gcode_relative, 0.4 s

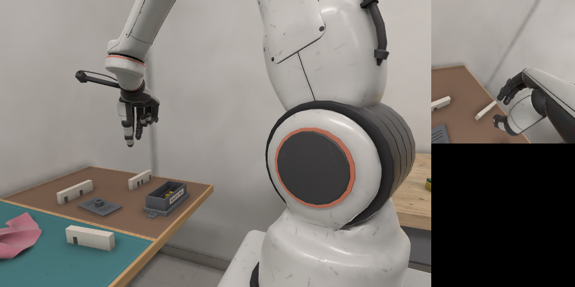R 648 -319 1024, 19 -12 -98, 47 -86 19, 36, tips 21 38 176, 34 95 178, 9 95 178, -14 57 94, -30 56 85. Base. Camera 73 283 1190, 41 -88 -23, -91 -42 0

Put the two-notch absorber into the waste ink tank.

G91 G1 X47.6 Y22.4 Z-20.2 A-0.4 B4.3 C15.7 S36.7
